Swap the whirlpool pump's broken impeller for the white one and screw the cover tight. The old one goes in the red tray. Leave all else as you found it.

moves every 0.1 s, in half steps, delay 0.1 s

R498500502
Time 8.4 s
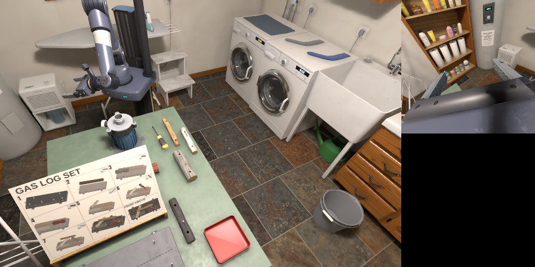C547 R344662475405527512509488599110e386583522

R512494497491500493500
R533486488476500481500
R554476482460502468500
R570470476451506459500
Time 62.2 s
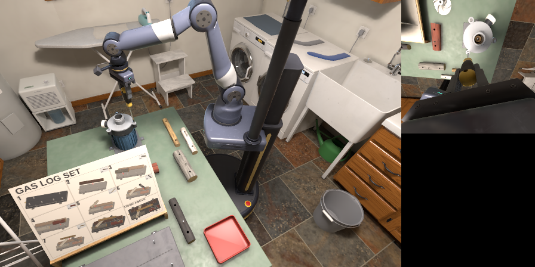C547 R425651448500600500423500564031e504566460

R502502500500386500500
R502502502500380500500
R504502502500378500500
R504502502500380500500
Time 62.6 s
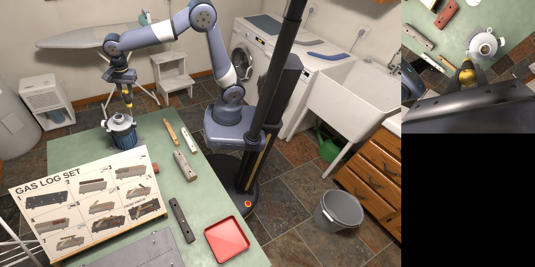C547 R425651448500600500400500493031e504567460

R504502502500378500500
R502502504500380500500
R502502504502380500500
R502502504502380500500
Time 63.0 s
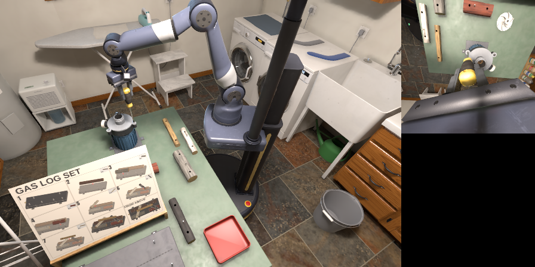C547 R425651448500600499443499418031e504566460

R502502504502380500500
R502502504502380500500
R502502504502382502500
R502502504502380502500
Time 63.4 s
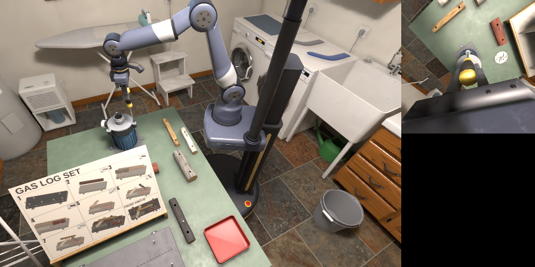C547 R425651448500600499527499404031e504566460

R500502504502380500500
R500502502502378500500
R500502502502378502500
R500502502500378502500
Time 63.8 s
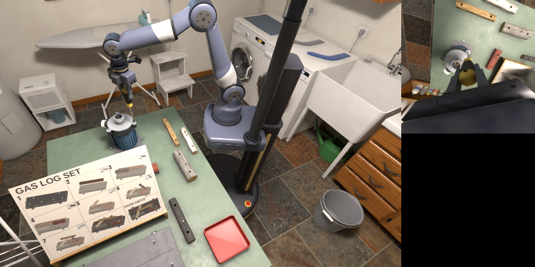C547 R425651448500600500592499460031e504566460

R500502504500378502500
R500502502500380502500
R500502502500382502500
R500502500500380502500
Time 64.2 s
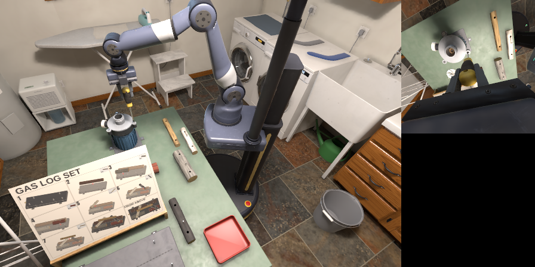C547 R425651448500600500588500547031e504567460

R500502500500380502500
R502502500500388502500
R502502502500428502500
hold
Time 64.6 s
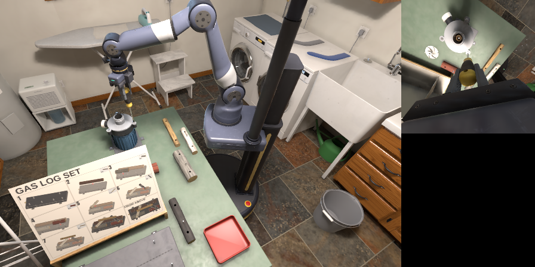C547 R425651448500600500522500597031e504567460

hold
hold
R500494500
R500486500500502500500
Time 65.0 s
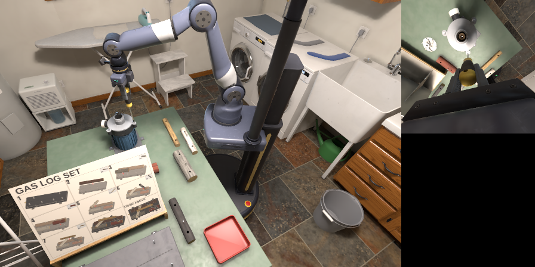C547 R425651448500600500511500599031e504566460

R500478498500516500500
R498476496500532500500
R493478495500554500500
R489482493500574500500
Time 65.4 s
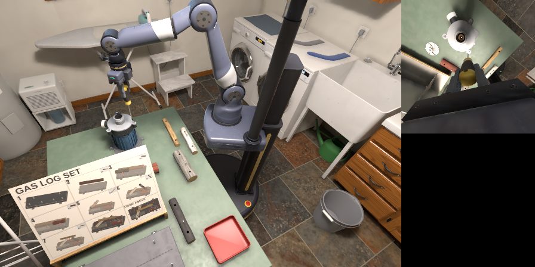C547 R424647447500600500528500596031e504566460

R487486489500592500500
R487490487500606500500
R486492485500612500500
R484492486500610500500
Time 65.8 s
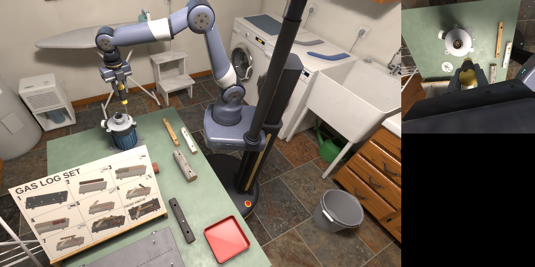C547 R421645445500600500584500554031e502567459

R484492486498610500500
R484494486498612500500
R487494487500612498500
R487492487500614498500
